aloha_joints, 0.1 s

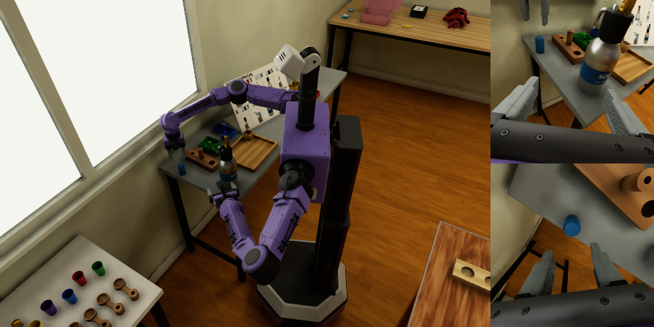R joints 97 16 66 54 -43 -92 -50, 644 -140 134, 0 1 -100, -94 -35 0, 52. L joints 64 77 81 139 20 6 38, 386 66 151, 41 -84 -36, -90 -44 0, 94. Torso joints 768. Base. Camera 74 1067 1253, 14 -72 -68, -99 -15 -5
[1.125, 1.338, 1.413, 2.421, 0.349, 0.105, 0.657, 1.00, 1.701, 0.281, 1.151, 0.935, -0.755, -1.597, -0.869, 0.56, 0.768, 0.000, 0.000, 0.000]

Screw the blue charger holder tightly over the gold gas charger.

[1.125, 1.339, 1.412, 2.421, 0.350, 0.104, 0.657, 1.00, 1.700, 0.286, 1.141, 0.930, -0.753, -1.590, -0.845, 0.56, 0.768, 0.000, 0.000, 0.000]
